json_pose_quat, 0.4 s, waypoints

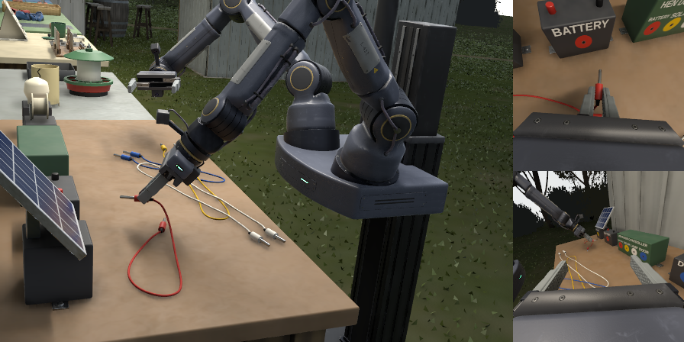R 489 -316 188, 36 93 -7, 93 -36 -8, 110. L 612 206 74, 61 -23 -76, -35 -94 0, 13. Base. Camera 858 1315 502, -38 -87 -30, -92 37 9
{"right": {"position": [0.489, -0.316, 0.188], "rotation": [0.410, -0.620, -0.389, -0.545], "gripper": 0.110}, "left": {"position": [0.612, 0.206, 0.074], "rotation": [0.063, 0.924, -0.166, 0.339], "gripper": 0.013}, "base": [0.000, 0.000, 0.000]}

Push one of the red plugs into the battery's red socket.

{"right": {"position": [0.489, -0.315, 0.187], "rotation": [0.410, -0.619, -0.389, -0.545]}, "left": {"position": [0.628, 0.202, 0.070], "rotation": [0.013, 0.939, -0.034, 0.343], "gripper": 0.000}}
